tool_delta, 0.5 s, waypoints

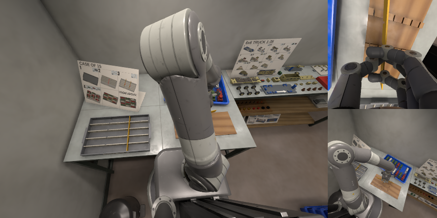R 220 671 400, 4 99 -12, 25 -13 -96, 0, tips 0 -8 174, 30 -19 145, 0 14 177, -30 -20 145. Base. Head -5 57. Camera 771, 0 84 54, 100 0 0

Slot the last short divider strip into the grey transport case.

R308488496499507445500t500506497i500500500m500494498r500500500 B500500500
